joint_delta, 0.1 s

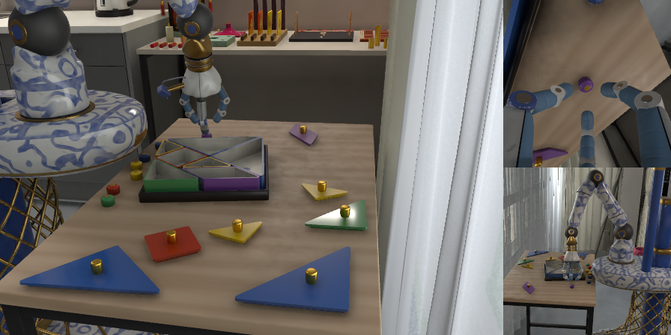R joints 16 28 35 138 10 19 -96, 336 162 50, -7 31 -95, -19 93 32, 40, tips 0 -28 146, 24 14 147, -24 14 146. Torso joints 486. Base. Camera 679 -902 409, -20 90 -40, 98 20 -3

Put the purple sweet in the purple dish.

R500505500502499493499499t500500500i500500500m500500500 B500500500
